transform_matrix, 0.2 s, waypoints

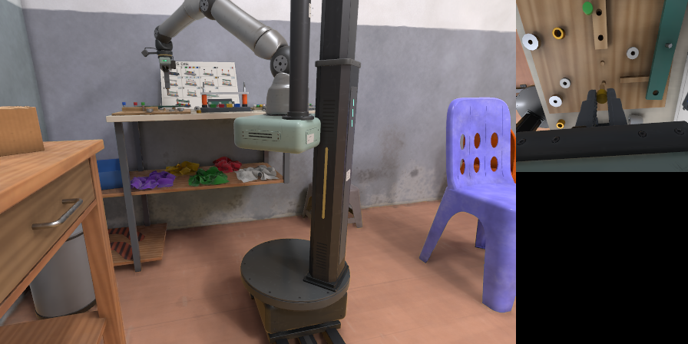R 700 -70 923, 0 0 -100, 71 -70 0, 14. Base. Camera -402 906 876, 51 -82 -26, -85 -52 -1
matrix: 0.699 0.715 0.004 0.700 0.715 -0.699 0.002 -0.070 0.004 0.002 -1.000 0.923; gripper: 0.014
base: 0.000 0.000 0.000

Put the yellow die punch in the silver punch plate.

matrix: 0.700 0.714 0.001 0.664 0.714 -0.700 0.000 -0.105 0.001 0.001 -1.000 0.937; gripper: 0.000
base: 0.000 0.000 0.001
